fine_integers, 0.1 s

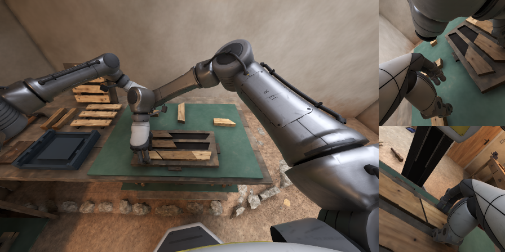R 453 110 55, -2 1 -100, -98 19 3, 45, tips 13 19 133, 26 80 136, 7 80 135, -11 46 60. L 685 130 113, 0 0 -100, 13 99 0, 51, tips 13 -17 134, 25 -84 135, 7 -84 136, -11 -43 71. Base. Head -9 45. Camera 136 -11 523, 69 -11 -71, -16 -99 0
45330,11026,5462,19868,-24200,-378,4475,1346,1879,13294,2586,7988,13550,723,7961,13522,-1077,4620,6018,68491,12994,11298,-1985,-31340,-14,5097,1310,-1709,13384,2529,-8437,13548,706,-8416,13552,-1068,-4349,7144,0,0,0,-1606,7907

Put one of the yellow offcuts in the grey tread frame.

45327,10944,7366,19864,-24196,-396,4644,1269,1662,13267,2581,8047,13548,727,7950,13524,-1074,4581,6051,69277,10148,10572,-1986,-31348,-20,5120,1271,-1779,13380,2609,-8449,13546,704,-8422,13548,-1068,-4349,7154,15,18,5,-1598,7907
